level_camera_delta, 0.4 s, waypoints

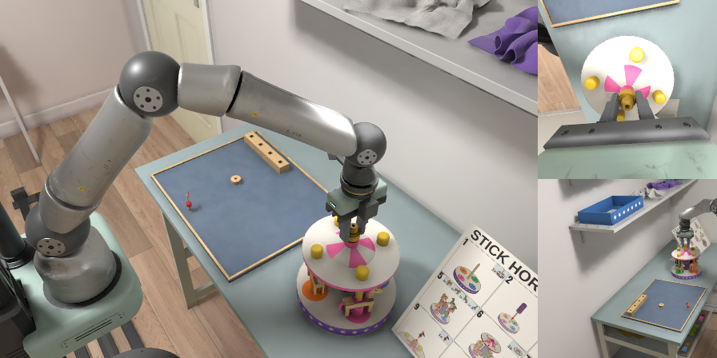R 147 715 635, 0 100 0, 87 0 50, 30. Camera 1708, -2 67 75, 100 3 0

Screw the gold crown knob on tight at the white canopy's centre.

R500500500500560500470
